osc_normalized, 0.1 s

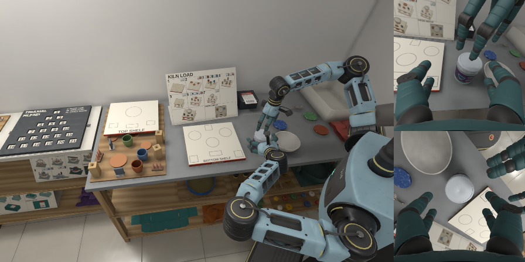R 440 -228 183, 0 -1 -100, 6 100 -1, 93, tips 19 -55 131, 19 54 132, -19 54 132, -19 -54 132. L 421 -129 159, 50 -74 -45, -76 -63 18, 103, tips 19 60 131, 19 -59 132, -19 -59 132, -19 59 132. Base. Camera 302 613 918, 38 -58 -72, -83 -56 2

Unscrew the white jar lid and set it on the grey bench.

[0.000, 0.000, 0.000, -0.001, 0.008, -0.001, -0.75, 0.000, 0.000, 0.000, 0.000, 0.000, 0.000, 0.000, 0.000, 0.000, 0.000, 0.000, 0.000, 0.003, -0.008, -0.026, -0.016, -0.041, -0.014, -0.90, 0.000, 0.000, 0.000, 0.000, 0.000, 0.000, 0.000, 0.000, 0.000, 0.000, 0.000, 0.000, 0.000, 0.000, 0.000]
